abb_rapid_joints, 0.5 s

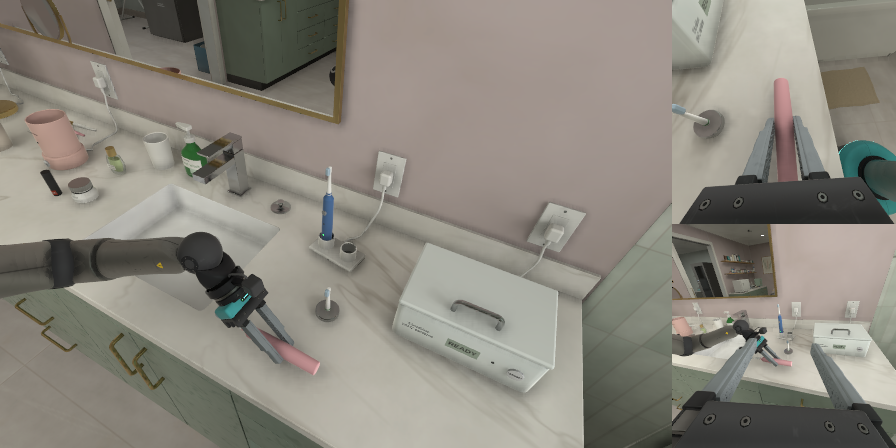R joints 7 46 15 140 -81 59 -8, 344 -96 320, 47 87 -15, 85 -49 -17, 80. L joints 10 46 -12 113 -117 68 -19, 432 182 44, 45 -47 -76, -71 -71 1, 26. Torso joints 274. Camera 398 -148 651, 26 69 -67, 95 -30 5
T_ROB_R: MoveAbsJ [7.5,46.0,15.4,140.0,-81.1,59.2,-7.8], vmax, fine, tool0;
T_ROB_R: g_MoveTo 80.0;
T_ROB_L: MoveAbsJ [10.0,46.2,-12.5,113.3,-116.5,68.1,-19.4], vmax, fine, tool0;
T_ROB_L: g_MoveTo 25.7;
Set_torso [274.2];

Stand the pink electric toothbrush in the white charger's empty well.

T_ROB_L: MoveAbsJ [12.9,47.7,-12.6,114.6,-115.1,71.3,-18.3], vmax, fine, tool0;
T_ROB_L: g_MoveTo 0.3;
